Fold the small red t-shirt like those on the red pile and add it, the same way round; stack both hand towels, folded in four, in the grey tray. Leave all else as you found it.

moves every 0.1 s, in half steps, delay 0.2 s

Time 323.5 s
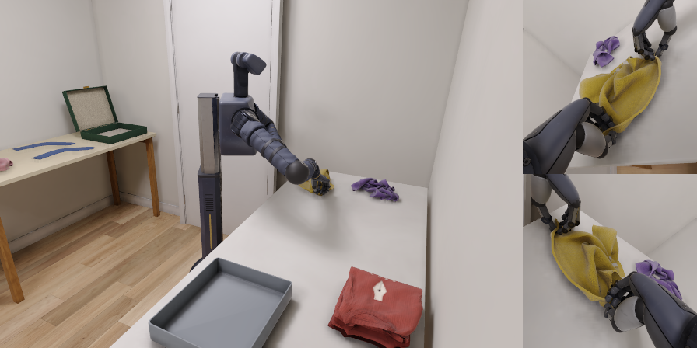C522 R578684652506600507566491575000t516545619i520561624m504561623r487561622l472564610e538619555 L556684703509600499401509511001t516456620i520441624m504439623r487440622l472438609e512626786

R499502498502500499500t501510496i500489497m501495499r500497500l500497500 L500502500499500498500t501493498
Rt501507497i500491497m501496499 L497502499t500495498i500507498r500502500l500502500
R500502500502500499500t501509497i500490497m501495499r500498500l500498500 L497502499499500498500t500493498i499508498m500503499l500502500
R500502500503500497500t502515493i499486495m500493498 L500502500499500496500t502484493i499513495m501506498
R500502500503500497500t502516492 L500502500500500496500t502481492i499515495m501506498r500501500
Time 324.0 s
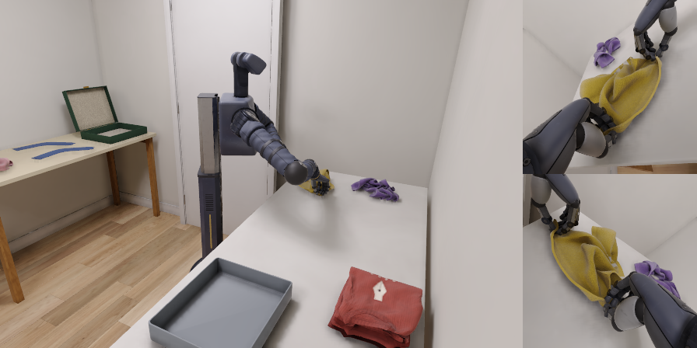C522 R578684652507599508566490574000t516545620i521560624m504560624r487557622l472559610e537619554 L556684703510599499401510511001t516457621i521442625m504440624r487443622l472442609e512627786

R501502502503500497500t502517492i499485495m500492498r500499500l500499500 L502502499500500494500t502481491m500506498r500501500l500501500e502500499
R501502502505500496500m501492497 L502502499500500494500t502480491i499516494m500506498r500502500
R501502502505500496500t502518491i500484494r500498500l500498500 L504502500500500494500m500507497l500502500
R503502501505500496500t503519491i500484494m501492497r500498500 L503502501500500494500t502479490i500517494r500502500
Rl500498500 Ll500502500
